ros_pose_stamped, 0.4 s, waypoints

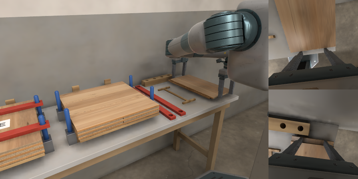R 742 -190 37, 4 0 -100, 5 -100 0, 96. L 327 -211 34, -4 0 -100, 5 -100 -1, 97. Base. Camera -334 776 524, 82 -43 -39, -47 -88 -2
right_pose: {position: {x: 0.7422, y: -0.1896, z: 0.0375}, orientation: {x: 0.999, y: 0.025, z: 0.020, w: 0.001}}
right_gripper: {position: 0.0956}
left_pose: {position: {x: 0.3274, y: -0.2111, z: 0.0336}, orientation: {x: -0.999, y: -0.025, z: 0.021, w: 0.002}}
left_gripper: {position: 0.0965}
base: {forward: 0.0000, left: 0.0000, turn_left: 0.000}

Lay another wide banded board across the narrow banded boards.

right_pose: {position: {x: 0.7308, y: -0.1895, z: 0.0453}, orientation: {x: 1.000, y: 0.022, z: 0.000, w: 0.001}}
right_gripper: {position: 0.0955}
left_pose: {position: {x: 0.3418, y: -0.2094, z: 0.0456}, orientation: {x: -1.000, y: -0.021, z: 0.002, w: 0.002}}
left_gripper: {position: 0.0964}
base: {forward: -0.0001, left: 0.0000, turn_left: -0.001}
